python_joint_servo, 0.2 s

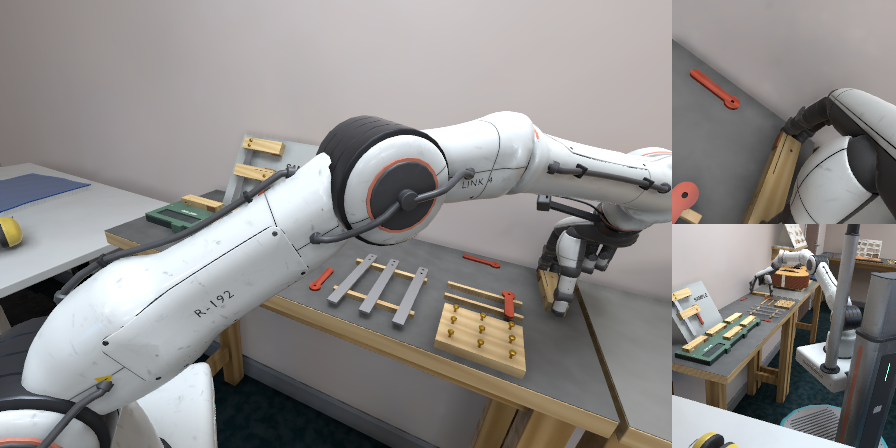R joints 3 51 48 13 68 -78, 852 76 26, 0 0 -100, 71 70 0, 125, tips 21 -5 177, 33 142 179, 9 141 179, -14 58 86, -30 57 77. Torso joints 388. Base. Camera 216 -267 392, 35 84 -42, 93 -36 6
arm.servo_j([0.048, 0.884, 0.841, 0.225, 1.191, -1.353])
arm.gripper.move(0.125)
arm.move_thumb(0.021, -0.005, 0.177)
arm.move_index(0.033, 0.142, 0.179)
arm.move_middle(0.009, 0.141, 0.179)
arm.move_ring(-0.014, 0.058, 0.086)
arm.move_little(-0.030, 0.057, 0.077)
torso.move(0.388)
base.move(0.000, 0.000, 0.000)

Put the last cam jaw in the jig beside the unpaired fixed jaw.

arm.servo_j([0.049, 0.855, 0.870, 0.222, 1.190, -1.348])
arm.gripper.move(0.111)
arm.move_thumb(0.021, 0.014, 0.180)
arm.move_index(0.033, 0.132, 0.181)
arm.move_middle(0.009, 0.133, 0.179)
arm.move_ring(-0.014, 0.059, 0.082)
arm.move_little(-0.030, 0.058, 0.074)
